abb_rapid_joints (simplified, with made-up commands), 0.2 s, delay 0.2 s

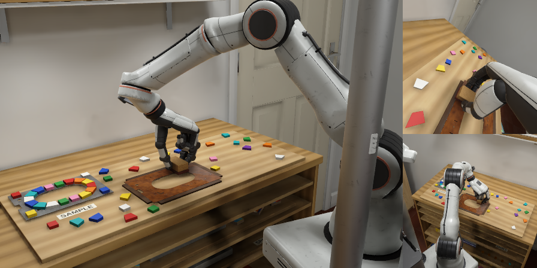R joints -39 35 86 -63 93 97, 593 258 45, -1 0 -100, 29 -96 0, 34, tips 22 40 176, 34 95 178, 8 95 177, -15 61 80, -31 59 73. Torso joints 447. Base. Camera -537 608 550, 88 -34 -33, -36 -93 -1
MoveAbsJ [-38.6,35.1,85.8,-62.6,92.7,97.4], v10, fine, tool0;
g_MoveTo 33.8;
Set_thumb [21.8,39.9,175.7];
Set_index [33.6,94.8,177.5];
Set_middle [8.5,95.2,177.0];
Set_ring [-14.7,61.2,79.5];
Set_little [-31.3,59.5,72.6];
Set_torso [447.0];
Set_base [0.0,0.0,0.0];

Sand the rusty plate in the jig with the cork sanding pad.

MoveAbsJ [-46.0,40.5,77.2,-62.7,99.9,97.7], v300, fine, tool0;
g_MoveTo 19.2;
Set_thumb [24.7,68.1,167.5];
Set_index [31.8,80.4,173.5];
Set_middle [8.0,81.1,172.2];
Set_ring [-15.0,61.7,79.1];
Set_little [-30.6,59.4,72.6];
Set_base [-0.3,0.0,0.0];
